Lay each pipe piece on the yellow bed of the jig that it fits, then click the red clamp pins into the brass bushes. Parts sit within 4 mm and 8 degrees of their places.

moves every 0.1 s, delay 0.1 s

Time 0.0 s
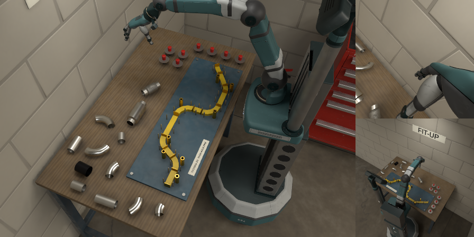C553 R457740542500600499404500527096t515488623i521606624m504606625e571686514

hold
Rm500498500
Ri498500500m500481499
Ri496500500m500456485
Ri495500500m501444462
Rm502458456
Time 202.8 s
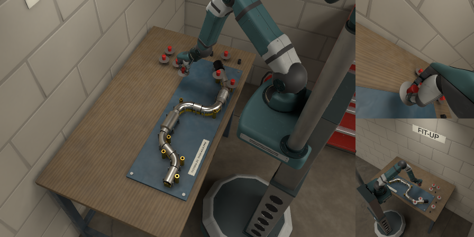C553 R508790538500600500433500574007t515531624i516561626m506545563e547654497

R497500429499488500500
R497501429499487500500
R497501429500486500500
R497501428500484500500
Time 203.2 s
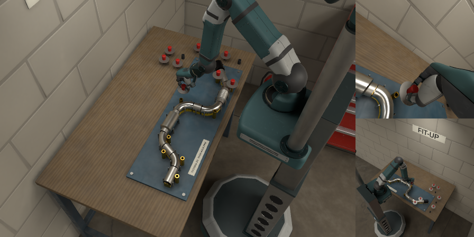C553 R508790509500600500421500562007t515531624i516561626m506545563e541650486

R497501428499483500500
R496501428499482500500
R496500428499481500500
R497500427499480500500
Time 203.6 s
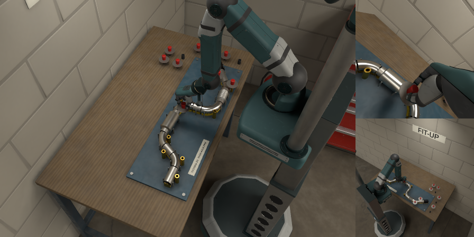C553 R507791485500600500410500544007t515531624i516561626m506545563e535650475

R497501427499480500500
R497501428499479500500
R497501431499479500500
R497500438499481500500
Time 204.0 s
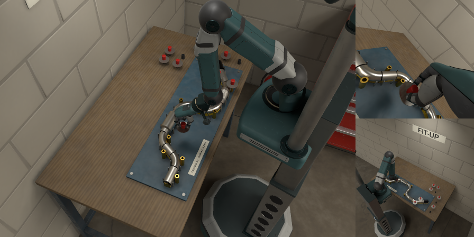C553 R507791456500600500401500517007t515531624i516561626m506545563e528650456

R498501446499484500500t503517495
R498501458499488500500
R499501470499491500500
R499500482
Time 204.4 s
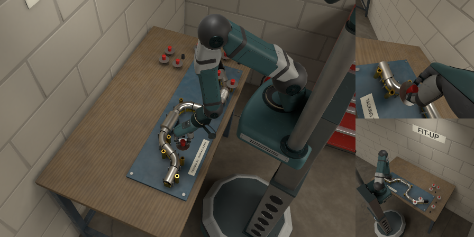C553 R506791434500600500400500492007t516531624i516561626m506545563e527650439

R500500490499497500500
hold
hold
hold
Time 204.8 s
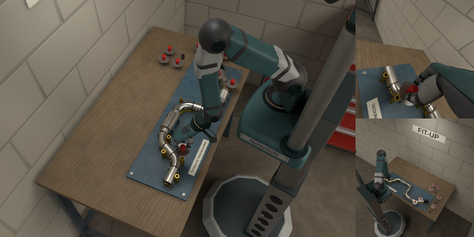C553 R506791431500600500401500489007t516531624i516561626m506545563e528650437

hold
hold
R500500500500500500500
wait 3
R501502500
R501506500
R500512500499501500500
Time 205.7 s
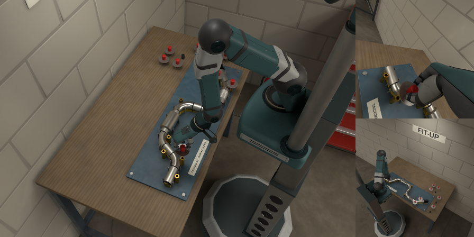C553 R506791430500600500401500489007t516531624i516561626m506545563e527651437

R499517501
R499521501499501501500
R500521501
R500518500
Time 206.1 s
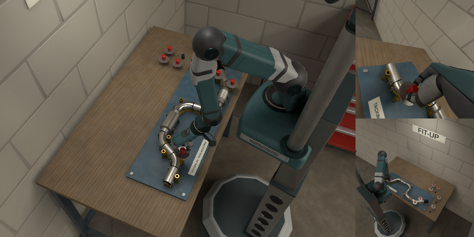C553 R506799431500600499400500490007t516531624i516561626m506545563e521660436

R500514500
R500509500
R500504500
R500502500
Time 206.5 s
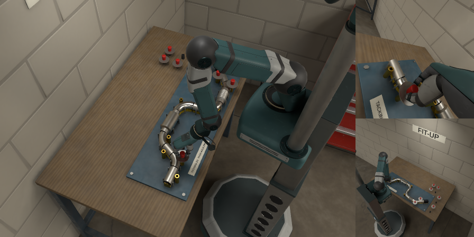C553 R506804431499600499400499490007t516531624i516561626m506545563e519665436

hold
hold
R500503501
R500505501
R500509500
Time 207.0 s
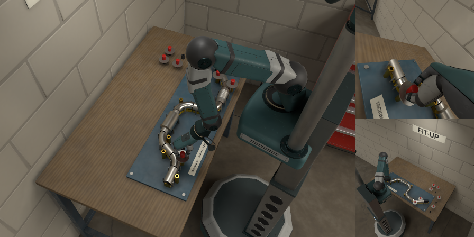C553 R506805431499600499400499490007t516531624i516561626m506545563e519666436

R500511500
R500513500
R500515501
R500514501
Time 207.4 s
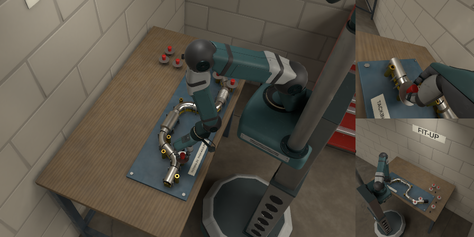C553 R506808431499600499400499490007t516531624i516561626m506545563e517669436

R500512500
hold
R500513501
hold
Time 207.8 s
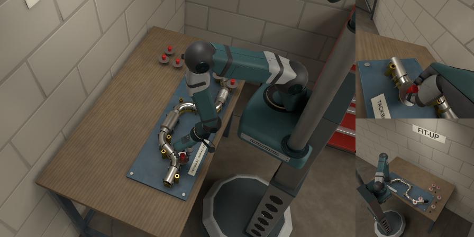C553 R506808431499600498400499490007t516530624i515561626m506545563e517669436

hold
R500509500
R500505501
R500501501
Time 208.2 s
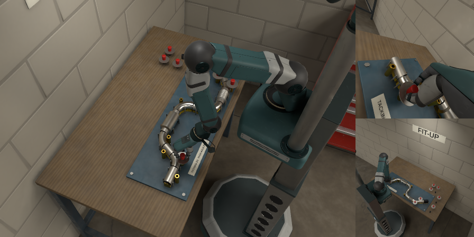C553 R506808430499600498400499490007t515530624i515561626m506545563e517669436

R500498500
hold
R501498500
hold
R500498500t501517495i503483494
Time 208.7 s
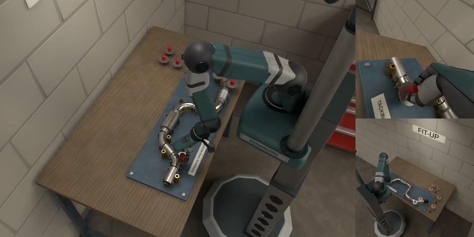C553 R506808431499600499400499490007t516531625i516561626m506545563e517669436

Rt501513497i502487496
R500499500t500504499i500496499
R500500500t500499500i499501500
Rt500497500i499503500
Rt500496500i500505500
Rt500495499i500507499m500499505
Rt500497499i500504499m500499504
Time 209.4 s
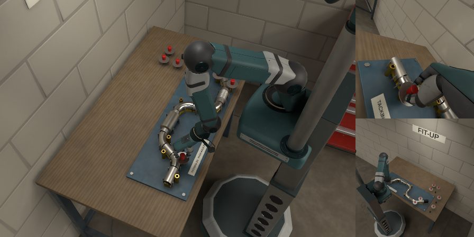C553 R506808431499600499400499490013t515527625i515564626m506545563e517669436

Rt500500499i500502500m500499508
Rt500501500m500500505
R500499501t500499500i500501500
R500496501m500500502
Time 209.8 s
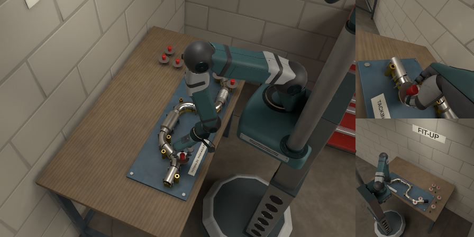C553 R506808431499600499400499490016t515525624i515569626m506544570e517669436

R501491500m500500502
R501481500500500500500m500500502
R500473503m500500502
R499473510500503500500m500500502
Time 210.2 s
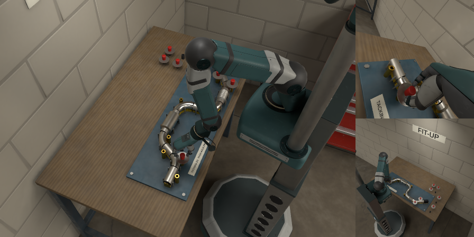C553 R506802431499600499400499490018t515524624i515570625m506544573e521661437

R499479519500506500500
R498488534500511500500
R499495548500515499500
R498499560500518499500
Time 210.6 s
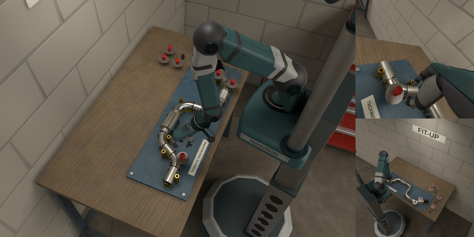C553 R506795441499600499400499502018t515524624i515570625m507543574e524654447

R498500567501520500500
R498500571501521500500
R498500573501520500500
R498500573501519500500
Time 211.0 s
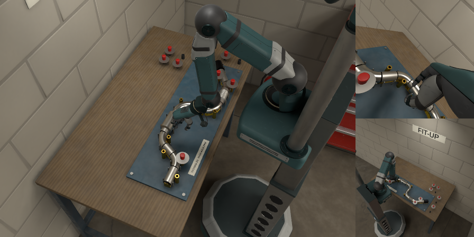C553 R504794467500600499404500529018t515524624i515570625m507543574e528654467

R499500573501518500500
R499500573501517500500
R499500573501516500500
R499500573501515500500
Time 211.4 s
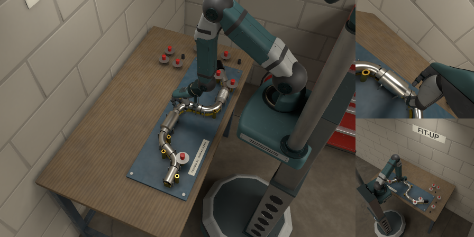C553 R503795495500600499415500552018t515524624i515570625m507543574e535654483

R499500573501514500500
R499500572501513500500
R500500572500512500500
R499500572500511500500
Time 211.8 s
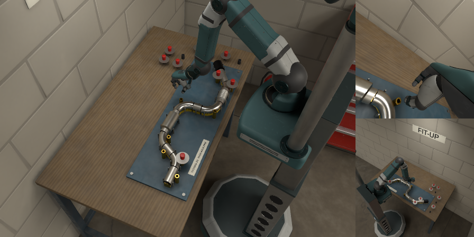C553 R502795524499600499427500568018t515524624i515570625m507543574e543657495

R499500571501510500500
R499499571501509500500
R500499570501508500500
R499500569501508500500
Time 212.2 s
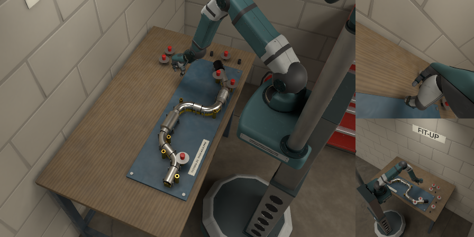C553 R501795550500600499436501577018t515524624i515570625m507543574e547662503

R499501566501507500500
R499502560501506500500
R500505551501505500500
R500513539
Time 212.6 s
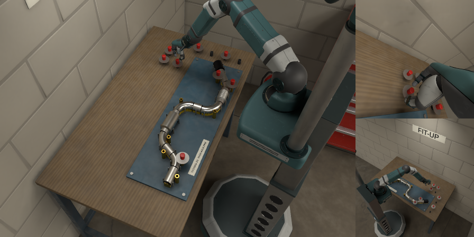C553 R501795579500600499445501583018t515524624i515570625m507543574e551675513

R500519527501502500500
R499522516
R500521508
R500515503
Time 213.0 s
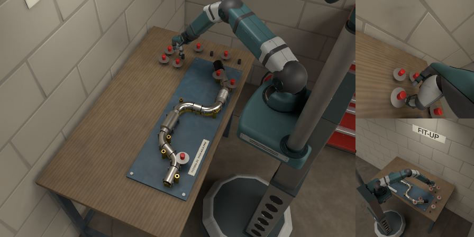C553 R501802589500600499447501585018t515524624i515570625m507543574e551685516

R500508501
R500503500
R500501499
hold
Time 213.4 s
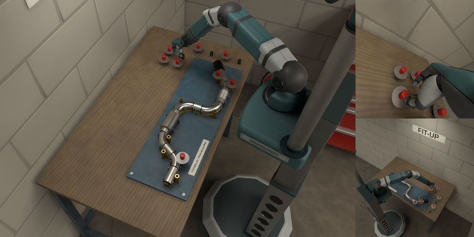C553 R501806590500600500447500585018t515524624i515570625m507543574e551689516

hold
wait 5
R500501500
R500504500
R500510500
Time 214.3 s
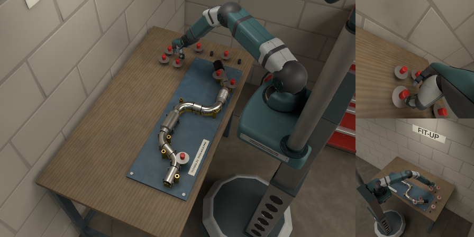C553 R500807590500600500447500585018t515524624i515570625m507543574e551689516

R500515500
R500518500
R500517500
R500516499
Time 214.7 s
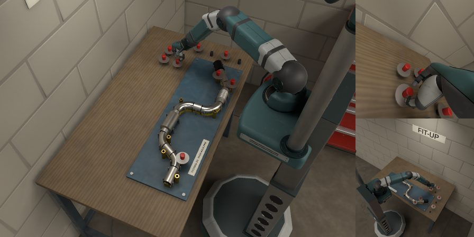C553 R500813590500600500447500585018t515524624i515570625m507543574e551696517

R500512500
R500508500
R500504500
hold
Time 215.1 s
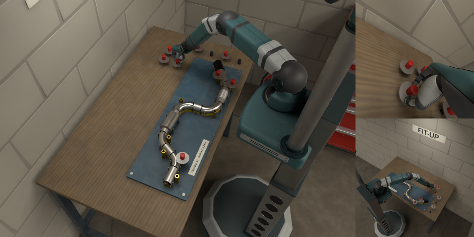C553 R500817590500600500447500585018t515524624i515570625m507543574e550699517

R500500500
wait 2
Rt500504500i500496500
hold
Ri500496500
Rt500503500i500495500
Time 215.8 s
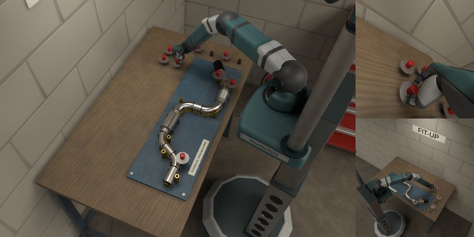C553 R500817590500600500447500585013t515527624i515567625m507543574e550699517

Rt500503500
Ri500495500
Rt500503500i500501500
Ri501496499
Rt501508498i502490497m500500497
Rt501513496i502484495
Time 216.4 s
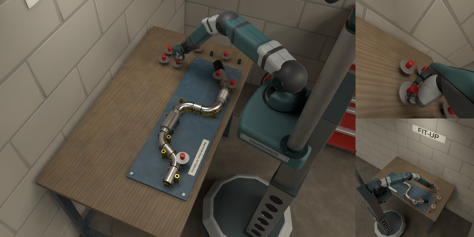C553 R500817590500600500447500585009t515530624i515564626m507544574e550699517

R500498500t501514496m500500497
R500495500t501515496i502485495m500500497
R500486500m500500497
R500475500m500500497
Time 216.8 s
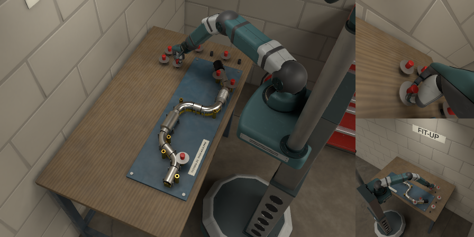C553 R500816590500600500447500585007t515530624i515561625m507544570e550697517

R500464498m500500497
R500457495
R499456487500499500500m500500497
R498461476500498500500
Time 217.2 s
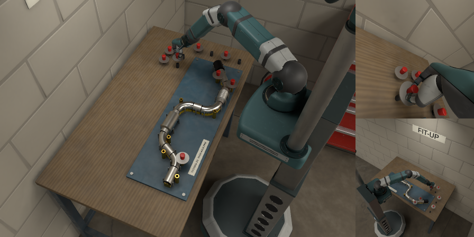C553 R500801588499600500447499585007t515531624i515561625m507544567e551681515

R497471462499496500500m500500497
R496484449499494499500
R495494440499493499500
R494499435499492500500m500501499
